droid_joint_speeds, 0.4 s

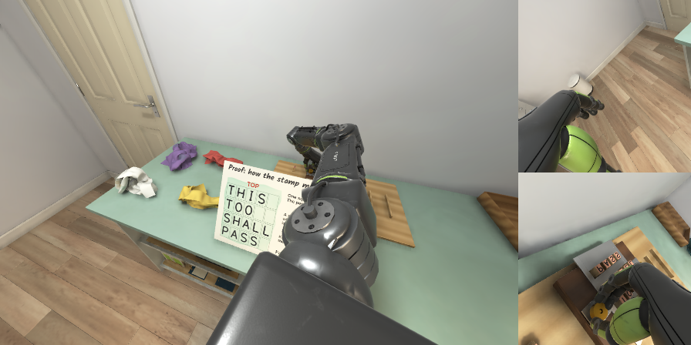R joints 55 87 -87 49 76 -81 118, 171 -793 59, -1 2 -100, -87 -49 0, 17, tips 16 30 124, 24 63 126, 6 62 126, -10 43 56, -22 42 51. L joints 90 52 -56 100 69 -97 40, 525 267 374, 0 0 -100, -100 0 0, 96, tips 15 12 123, 21 -106 124, 4 -106 125, -13 -107 122, -28 -104 102. Torso joints 456. Base. Head -60 40. Camera 64 -76 614, 38 -66 -65, -87 -50 0

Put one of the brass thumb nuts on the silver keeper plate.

[-0.13, 0.40, -0.06, 0.72, -0.27, 0.60, -0.33, 0.65, -0.002, -0.026, -0.002, -0.002, 0.027, -0.002, 0.000, 0.029, -0.001, 0.000, -0.006, 0.010, -0.001, -0.003, 0.008, 0.00, 0.00, 0.00, 0.00, 0.00, 0.00, 0.00, 0.00, 0.000, 0.000, 0.000, 0.000, 0.000, 0.000, 0.000, 0.000, 0.000, 0.000, 0.000, 0.000, 0.000, 0.000, 0.000, 0.000, 0.000, 0.000, 0.000, 0.00, 0.00]
